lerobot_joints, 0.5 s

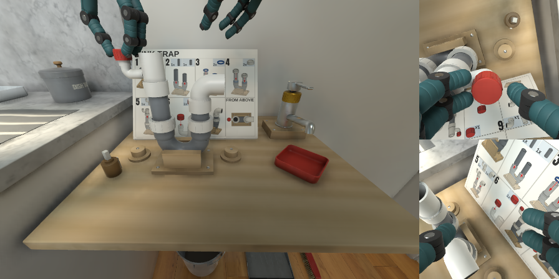R joints 81 49 -46 96 -97 65 -85, 563 -14 304, 38 60 -70, 84 -54 0, 62, tips 0 -40 145, 12 38 146, -12 39 146. L joints 102 55 -74 84 -78 96 123, 513 167 266, -1 0 -100, 32 95 0, 32, tips 0 26 146, 12 -24 147, -12 -22 146. Torso joints 479. Base. Head 1 31. Camera 198 1 258, 86 1 -51, 1 -100 0
{"right_j1.pos": 81.2, "right_j2.pos": 48.6, "right_j3.pos": -45.9, "right_j4.pos": 96.4, "right_j5.pos": -97.4, "right_j6.pos": 65.0, "right_j7.pos": -85.3, "right_grip.pos": 49, "right_thumb_x.pos": 0.0, "right_thumb_y.pos": -40.0, "right_thumb_z.pos": 144.9, "right_index_x.pos": 11.5, "right_index_y.pos": 38.3, "right_index_z.pos": 146.4, "right_middle_x.pos": -11.5, "right_middle_y.pos": 39.2, "right_middle_z.pos": 146.4, "left_j1.pos": 102.2, "left_j2.pos": 54.7, "left_j3.pos": -73.8, "left_j4.pos": 84.3, "left_j5.pos": -77.8, "left_j6.pos": 95.7, "left_j7.pos": 123.5, "left_grip.pos": 25, "left_thumb_x.pos": 0.0, "left_thumb_y.pos": 25.6, "left_thumb_z.pos": 145.6, "left_index_x.pos": 11.5, "left_index_y.pos": -24.4, "left_index_z.pos": 146.6, "left_middle_x.pos": -11.5, "left_middle_y.pos": -22.4, "left_middle_z.pos": 146.3, "t1.pos": 479.5, "forward.pos": 0.0, "left.pos": 0.0, "turn_left.pos": 0.0, "pan.pos": 0.5, "tilt.pos": 30.6}

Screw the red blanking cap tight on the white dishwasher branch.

{"right_j1.pos": 81.2, "right_j2.pos": 48.7, "right_j3.pos": -45.8, "right_j4.pos": 96.5, "right_j5.pos": -97.4, "right_j6.pos": 65.1, "right_j7.pos": -85.2, "right_grip.pos": 50, "right_thumb_x.pos": 0.0, "right_thumb_y.pos": -40.2, "right_thumb_z.pos": 144.9, "right_index_x.pos": 11.5, "right_index_y.pos": 38.7, "right_index_z.pos": 146.4, "right_middle_x.pos": -11.5, "right_middle_y.pos": 39.2, "right_middle_z.pos": 146.4, "left_j1.pos": 103.1, "left_j2.pos": 55.1, "left_j3.pos": -75.8, "left_j4.pos": 84.6, "left_j5.pos": -76.8, "left_j6.pos": 94.1, "left_j7.pos": 141.6, "left_grip.pos": 26, "left_thumb_x.pos": 0.0, "left_thumb_y.pos": 25.8, "left_thumb_z.pos": 145.6, "left_index_x.pos": 11.5, "left_index_y.pos": -23.8, "left_index_z.pos": 146.9, "left_middle_x.pos": -11.5, "left_middle_y.pos": -25.3, "left_middle_z.pos": 146.3, "t1.pos": 479.3, "forward.pos": 0.0, "left.pos": -0.2, "turn_left.pos": 0.0, "pan.pos": 0.5, "tilt.pos": 30.6}
